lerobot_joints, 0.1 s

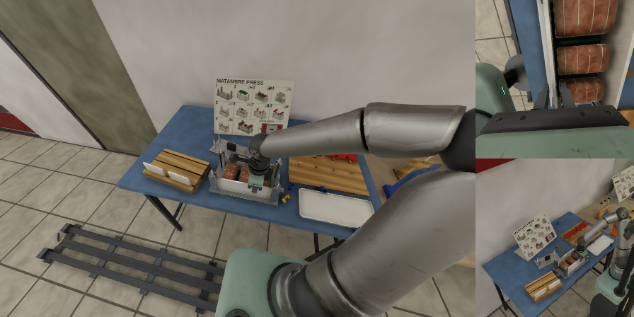R joints 45 24 85 133 -33 49 -27, 334 169 905, 0 0 -100, 100 0 0, 22. Torso joints 441. Base. Head 12 50. Camera 8 167 1449, 63 14 -76, 22 -98 0
{"j1.pos": 44.6, "j2.pos": 24.1, "j3.pos": 85.3, "j4.pos": 133.1, "j5.pos": -32.6, "j6.pos": 49.5, "j7.pos": -27.0, "grip.pos": 20, "t1.pos": 441.3, "forward.pos": 0.0, "left.pos": 0.0, "turn_left.pos": 0.0, "pan.pos": 12.4, "tilt.pos": 49.6}

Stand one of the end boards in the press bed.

{"j1.pos": 47.6, "j2.pos": 23.5, "j3.pos": 88.7, "j4.pos": 132.3, "j5.pos": -31.0, "j6.pos": 51.2, "j7.pos": -28.2, "grip.pos": 20, "t1.pos": 441.4, "forward.pos": 0.0, "left.pos": 0.2, "turn_left.pos": 0.0, "pan.pos": 12.4, "tilt.pos": 49.6}
